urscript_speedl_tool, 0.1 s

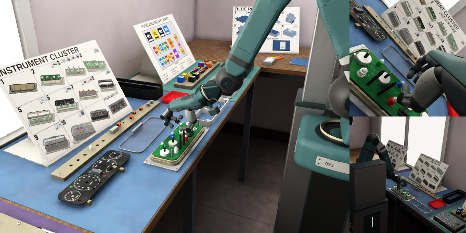R 1 462 869, -17 98 12, -93 -20 32, 8, tips 17 31 106, 18 64 108, 7 44 74. Base. Camera 514, 0 43 90, 100 1 0

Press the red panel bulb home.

speedl(in_tool([-0.001, -0.010, 0.055, 0.00, 0.00, 0.00]), a=5)
rq_move(234)
set_thumb([0.000, 0.000, 0.000])
set_index([0.000, 0.000, 0.000])
set_middle([0.000, 0.000, 0.000])
set_base([0.000, 0.000, 0.00])
